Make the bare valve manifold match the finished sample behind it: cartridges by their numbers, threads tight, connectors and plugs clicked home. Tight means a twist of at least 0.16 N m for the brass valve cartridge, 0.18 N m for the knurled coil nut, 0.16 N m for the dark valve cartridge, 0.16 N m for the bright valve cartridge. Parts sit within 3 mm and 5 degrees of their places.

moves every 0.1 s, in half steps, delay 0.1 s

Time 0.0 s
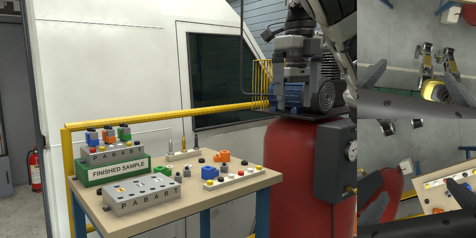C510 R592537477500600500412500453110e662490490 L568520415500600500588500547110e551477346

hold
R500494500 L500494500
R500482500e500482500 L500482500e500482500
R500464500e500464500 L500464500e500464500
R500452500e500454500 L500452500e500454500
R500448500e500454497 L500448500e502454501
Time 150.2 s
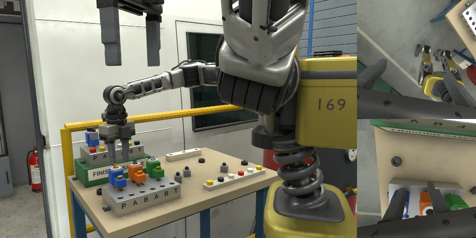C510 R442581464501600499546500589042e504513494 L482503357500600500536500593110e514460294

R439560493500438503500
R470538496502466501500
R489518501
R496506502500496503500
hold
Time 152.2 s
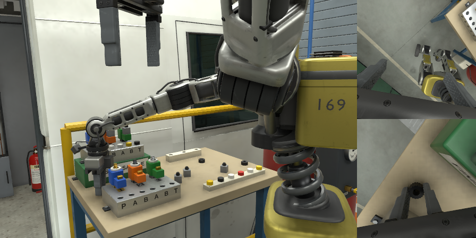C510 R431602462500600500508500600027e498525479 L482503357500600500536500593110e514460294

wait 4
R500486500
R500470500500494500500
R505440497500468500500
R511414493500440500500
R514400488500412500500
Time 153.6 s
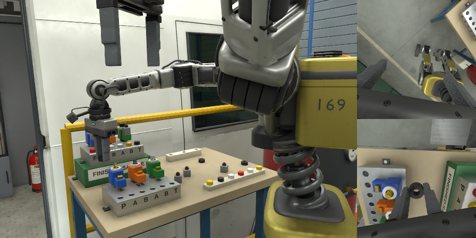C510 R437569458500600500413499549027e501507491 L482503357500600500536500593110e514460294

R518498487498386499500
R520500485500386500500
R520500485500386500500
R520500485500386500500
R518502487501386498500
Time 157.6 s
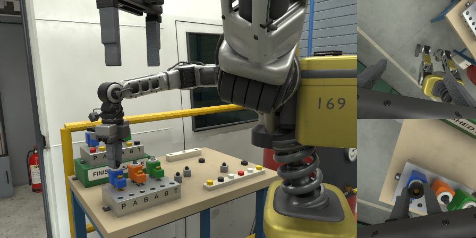C510 R448574450500600500553500585027e504510495 L482503357500600500536500593110e514460294

R500502500500616500500e498494499
R500502500500616500500
R500502500500616500500
R499502502500608500500
R499502502500568500500
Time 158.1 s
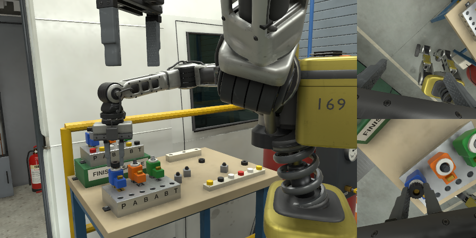C510 R448574450500600500600500494027e504509494 L482503357500600500536500593110e514460294

R500502500500526500500
hold
hold
R500500500500498500510
R499500502500490500500
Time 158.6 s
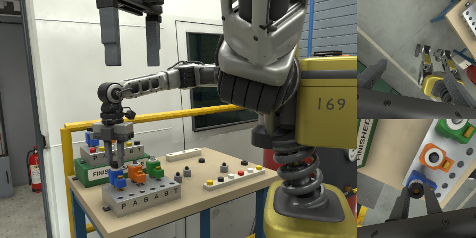C510 R448574450500600500596500473032e504509494 L482503357500600500536500593110e514460294

R499500502500452500500
R500498500500410500500
R500498500500388500500
R500500500500386500500
R500500500500386500500
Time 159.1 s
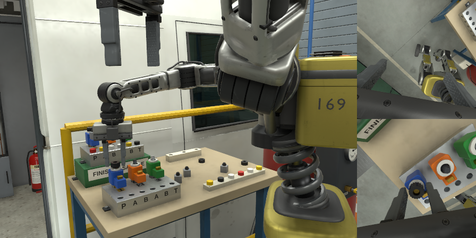C510 R448574450500600500592500538037e504510495 L482502357500600500536500593110e514460294

R500500500500386500500
R500500500500386500500
R500500500500384500500
R500500500500384500500
R500500500500386500500
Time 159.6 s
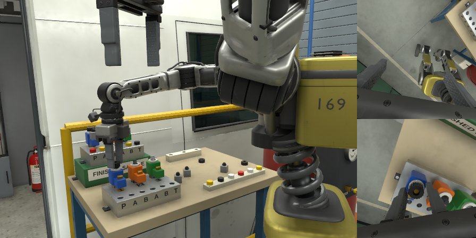C510 R448574450500600500511500599037e504510495 L482503357500600500536500593110e514460294

R500500500500386500500
R500500500500386500500
R500500500500386500500
R500500500500384500500
R500500500500384500500
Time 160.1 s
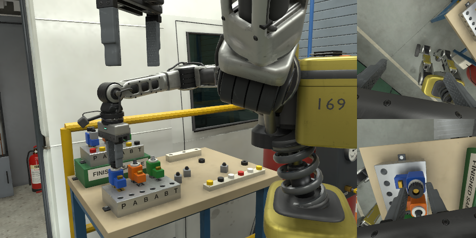C510 R448574450500600500419500559037e504510494 L482503357500600500536500593110e514460294

R500500500500386500500
R500500500500386500500
R500500500500386500500
R500500500500386500500
R500500500500386500500
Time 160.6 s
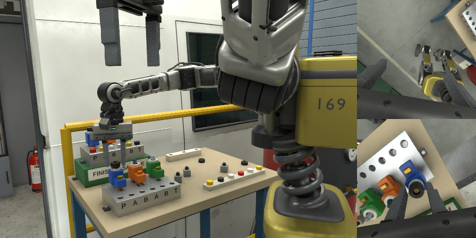C510 R448574450500600500414500448037e504511495 L482503357500600500536500593110e514460294

R500500500500384500500e497494498
R500500500500384500500
R500500500500386500500
R500500500500394500483
R500500500500434500500
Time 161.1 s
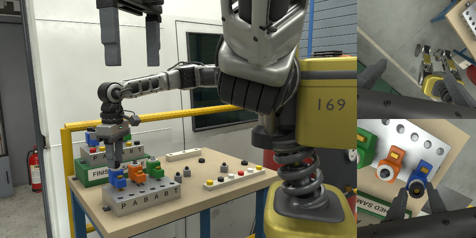C510 R448574450500600500502500400032e504510495 L482502357500600500536500593110e514460294

R500500500500484500500
R500500500501544498500
R500500500500590500500
R500500500500610500492
R500500500500614500500
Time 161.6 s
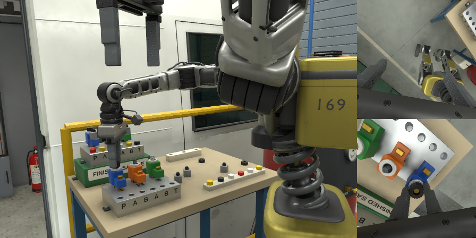C510 R448574450500600500468500405026e504510494 L482503357500600500536500593110e514460294

R500500500500614500500
R500500500500614500500
R500500500500616500500e500494500
R500500500500616500500
R500500500500614500500
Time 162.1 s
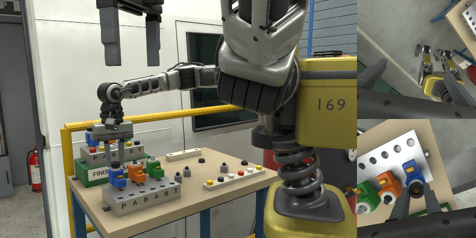C510 R448574450500600500402500481026e504510494 L482502357500600500536500593110e514460294

R500500500500614500500
R500500500500614500500
R500500500500614500500
R500500500500616500500
R500500500500616500500
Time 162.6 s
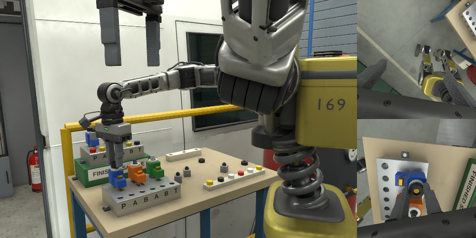C510 R448574450500600500444500583026e504510494 L482503357500600500536500593110e514460294

R500500500500614500500
R500500500500614500500
R500500500500614500500e498496499
R500500500500616500500
R499500502500616500500
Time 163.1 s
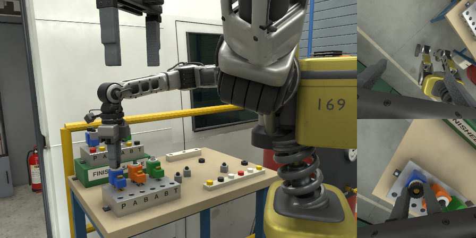C510 R448575450500600500535500594026e504510494 L482502357500600500536500593110e514460294

R499500502500614500500
R499500502500614500500
R500500500500614500500
R500500500500616500500
R500500500500608500500e498492499
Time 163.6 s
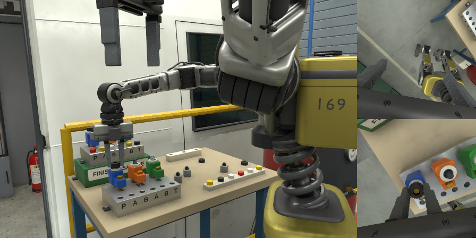C510 R448575450500600500599500515026e504510495 L482503357500600500536500593110e514460294

R500500500500568500500
hold
hold
R500500500500500500500
hold
R500500500500500500510
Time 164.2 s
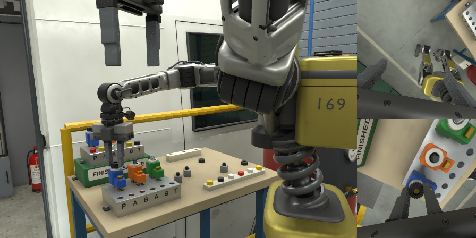C510 R448575450500600500597500474026e504509494 L482503357500600500536500593110e514460294

hold
R500500500500492500500
R500500500500452500500
R500500500500410500500
R500500500500390500500
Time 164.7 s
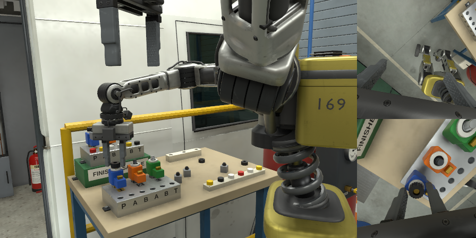C510 R448575450500600500600500508036e504509494 L482503357500600500536500593110e514460294

R499500502500386500500
R500500500500386500500
R500500500500386500500
R500500500500386500500
R500500500500386500500
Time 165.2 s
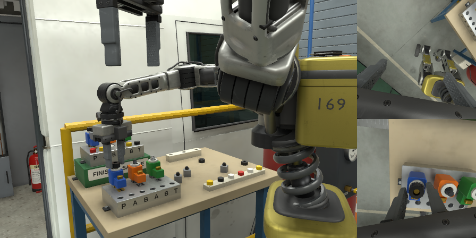C510 R448575450500600500533500595036e504510494 L482503357500600500536500593110e514460294

R500500500500386500500
R500500500500384500500
R500500500500384500500
R500500500500386500500
R500500500500386500500
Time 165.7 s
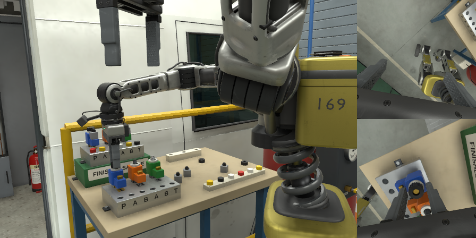C510 R448575450500600500441500581036e504510494 L482503357500600500536500593110e514460294

R501500498500386500500
R501500498500386500500
R500500500500386500500
R499500502500386500500
R500502500498386499500
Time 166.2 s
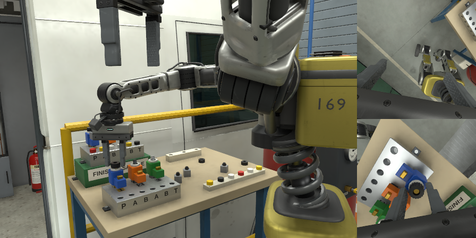C510 R448575450500600500401500489036e504511494 L482503357500600500536500593110e514460294

R500500500498386499500
R500500500500386500500
R500500500500386500500
R500500500500386500500
R500500500500386500500
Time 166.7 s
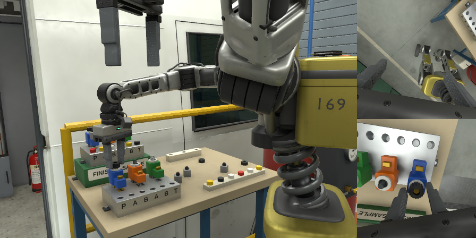C510 R448575450500600500461500408036e504511494 L482503357500600500536500593110e514460294

R500500500500392500482
R500500500500432500500
R500500500500484500500e498494499
R500500500500544500500
R500500500500590500500
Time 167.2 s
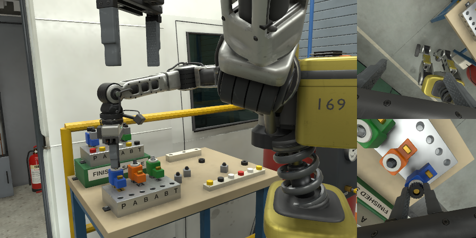C510 R448575450500600500497500400027e504510494 L482503357500600500536500593110e514460294

R500500500500610500500
R500500500500614500500
R500500500500616500500
R500500500500616500500
R500500500500614500500
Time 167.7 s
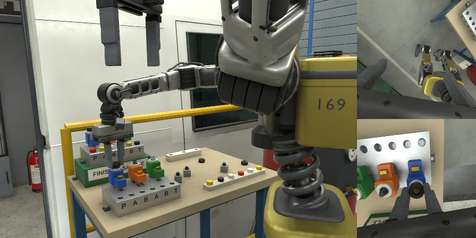C510 R448575450500600500412500452027e504511494 L482503357500600500536500593110e514460294

R500500500500614500500
R500500500500614500500e498494499
R500500500500614500500
R500500500500616500500
R500500500500616500500
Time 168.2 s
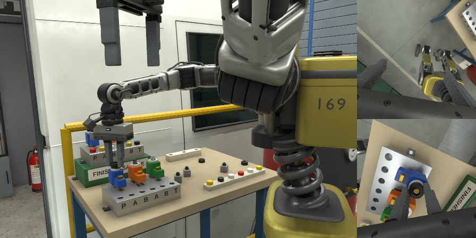C510 R448575450500600500422500562027e504510494 L482503357500600500536500593110e514460294

R500500500500614500500
R500500500500614500500
R500500500500614500500
R500500500500614500500
R500500500500616500500
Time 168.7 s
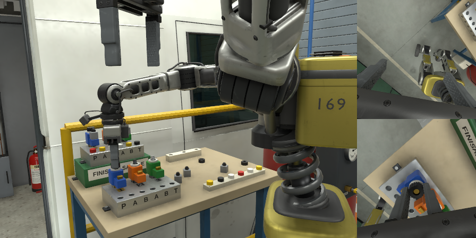C510 R448575450500600500505500600027e504511494 L482503357500600500536500593110e514460294

R500500500500616500500e498494499
R500500500500614500500
R500500500500614500500
R500500500500614500500
R500500500500616500500
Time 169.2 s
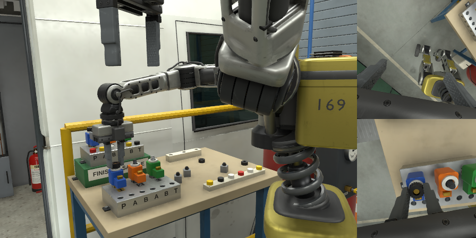C510 R448575450500600500590500544027e504510494 L482503357500600500536500593110e514460294

R500500500500616500500
R500500500500606500500
R500500500500566500500
R500500500500526500500
hold
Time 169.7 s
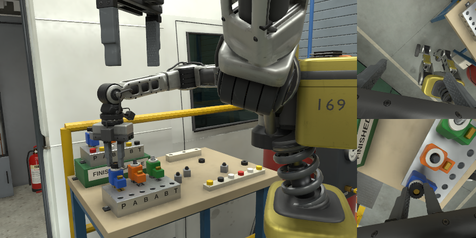C510 R448575450500600500596500473027e504510494 L482503357500600500536500593110e514460294

hold
R500500500500498500510
R500500500500490500509
R500500500500452500500
R500500500500410500500
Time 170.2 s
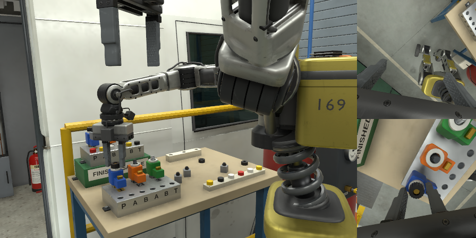C510 R448575450500600500599500488036e504510494 L482503357500600500536500593110e514460294

R500500500500390500500
R500500500500386500500
R500500500500386500500
R500500500500386500500
R500500500500386500500
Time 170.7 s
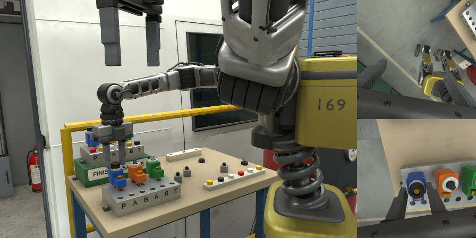C510 R448575450500600500561500579036e504511494 L482503357500600500536500593110e514460294

R500500500500384500500e498494499
R500500500500384500500
R500500500500386500500
R500500500500386500500
R499500502500386500500
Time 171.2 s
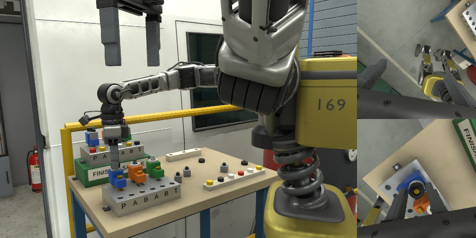C510 R448575450500600500460500592036e504510494 L482503357500600500536500593110e514460294

R500500500500386500500
R500500500500386500500
R500500500500384500500
R500500500500384500500
R500500500500386500500
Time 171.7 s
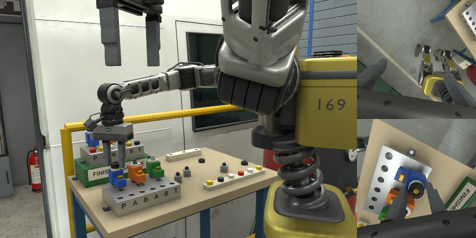C510 R448575450500600500400500509036e504511494 L482503357500600500536500593110e514460294

R500500500500386500500
R500500500500386500500
R500500500500386500500
R500500500501386498500
R500500500501384498500
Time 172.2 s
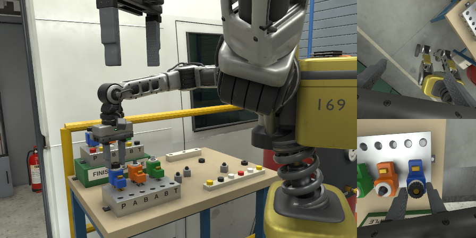C510 R448575450500600500443500418036e504511494 L482503357500600500536500593110e514460294

R500500500500384500500
R500500500500394500483
R500500500500434500500
R500500500500484500500
R500500500500544500500
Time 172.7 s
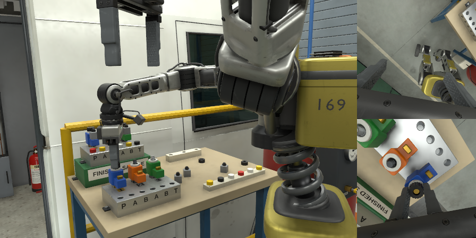C510 R448575450500600500510500400027e504511494 L482503357500600500536500593110e514460294

R500500500500590500500e500494500
R500500500500610500491
R500500500500614500500
R500500500500614500500
R500500500500614500500
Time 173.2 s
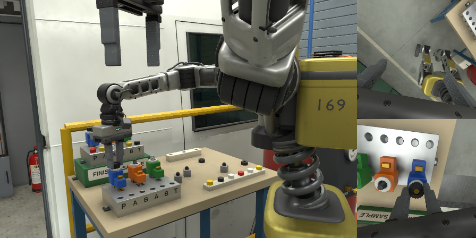C510 R448575450500600500425500434026e504510494 L482503357500600500536500593110e514460294

R500500500500616500500
R500500500500616500500
R500500500500614500500
R500500500500614500500
R500500500500614500500
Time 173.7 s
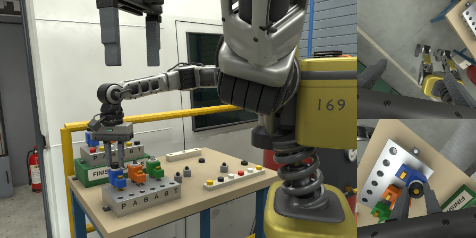C510 R448575450500600500406500534026e504511494 L482503357500600500536500593110e514460294

R500500500500616500500e498492499
R500500500500616500500
R500500500500614500500
R500500500500614500500
R500500500500614500500
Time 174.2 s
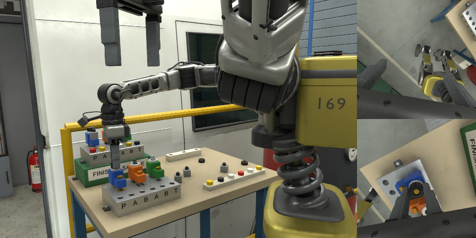C510 R448575450500600500484500599026e504510494 L482503357500600500536500593110e514460294

R500500500500614500500
R499500502500616500500
R499500502500616500500
R499500502500616500500
R499500502500616500500
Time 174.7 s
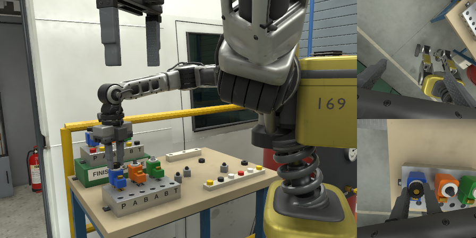C510 R448575450500600500577500563028e504510495 L482503357500600500536500593110e514460294

R500500500500618500500
R500500500500618500500
R500500500500610500500e498494499
R500500500500572500500
R500500497500528500500
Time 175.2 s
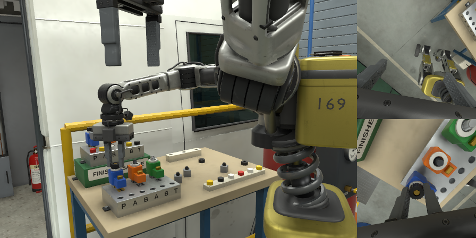C510 R448575450500600500597500477027e504510494 L482503357500600500536500593110e514460294

hold
hold
R498500499500504500510
hold
hold
hold
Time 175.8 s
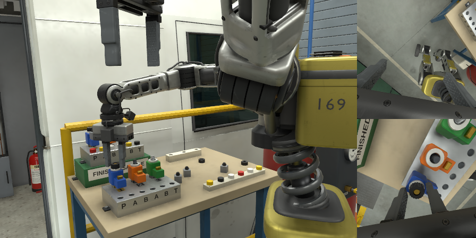C510 R448575450500600500596500474036e504510494 L482503357500600500536500593110e514460294

hold
hold
R500490500
R502480501
R502474501498498499500
R505476507498494499500
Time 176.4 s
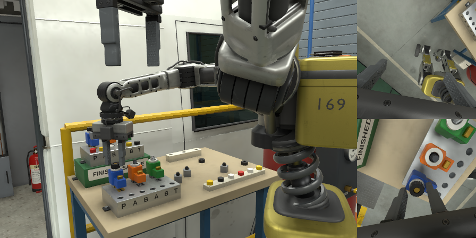C510 R448572450500600500596500473036e504508495 L482503357500600500536500593110e514460294

R522486527500478500500
R543496552500456500506
R564500580500434500500
R578500595500420500500
R585500601500414500500
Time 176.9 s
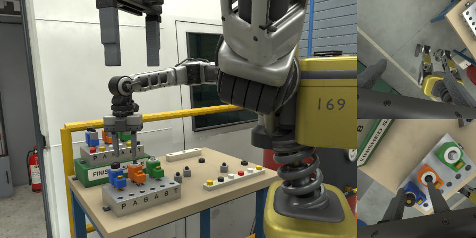C510 R458570463500600500599500512042e517507510 L482503357500600500536500593110e514460294

R585500601500414500500
R584500603501414498500
R584500603501412498500
R584502603501412498500
R584502603501412498500
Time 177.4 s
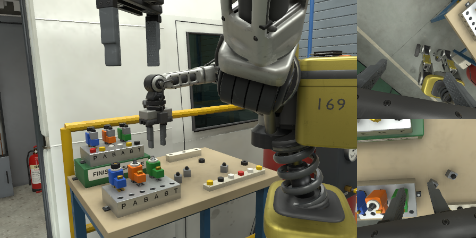C510 R481570491500600500560500580042e548507526 L482503357500600500536500593110e514460294

R586506604500412497500
R584516603498412499500
R585542601500412500500
R585568601502412501500
R583582602501414498500
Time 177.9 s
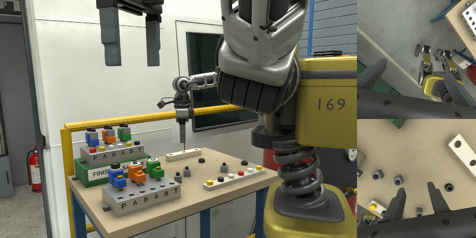C510 R504576519500600500484500599042e577510527 L482503357500600500536500593110e514460294

R575582596501420498500
R558562569500440500500
R536536542502462501500
R515514517502482501500
R503504505
